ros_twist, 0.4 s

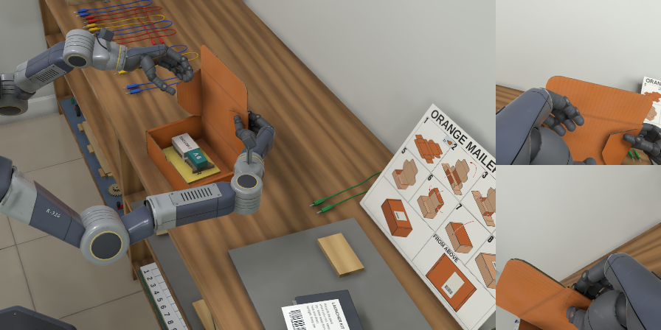R 693 -54 1004, -12 99 0, 99 12 0, 1, tips 15 38 123, 23 54 125, 4 55 124, -13 57 120, -27 61 109. L 585 63 1057, 48 -69 -54, -87 -42 -24, 44, tips 15 -18 124, 21 -76 125, 4 -76 125, -12 -77 121, -28 -79 109. Base. Camera 165 -1164 1925, 34 68 -65, 91 -41 4

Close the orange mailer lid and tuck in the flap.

right_twist: {linear: {x: 0.000, y: 0.000, z: 0.000}, angular: {x: 0.00, y: 0.00, z: 0.00}}
right_gripper: {position: 0.000}
right_thumb: {thumb_x: 0.002, thumb_y: -0.001, thumb_z: 0.002}
right_index: {index_x: 0.000, index_y: 0.000, index_z: 0.000}
right_middle: {middle_x: 0.000, middle_y: 0.000, middle_z: 0.000}
right_ring: {ring_x: 0.000, ring_y: 0.000, ring_z: 0.000}
right_little: {little_x: 0.000, little_y: -0.004, little_z: 0.000}
left_twist: {linear: {x: 0.044, y: -0.041, z: 0.071}, angular: {x: 0.67, y: -0.05, z: 0.07}}
left_gripper: {position: 0.044}
left_thumb: {thumb_x: 0.000, thumb_y: 0.000, thumb_z: 0.000}
left_index: {index_x: 0.000, index_y: 0.000, index_z: 0.000}
left_middle: {middle_x: 0.000, middle_y: 0.000, middle_z: 0.000}
left_ring: {ring_x: 0.000, ring_y: 0.000, ring_z: 0.000}
left_little: {little_x: 0.000, little_y: 0.000, little_z: 0.000}
cmd_vel: {linear: {x: 0.000, y: 0.000}, angular: {z: 0.000}}
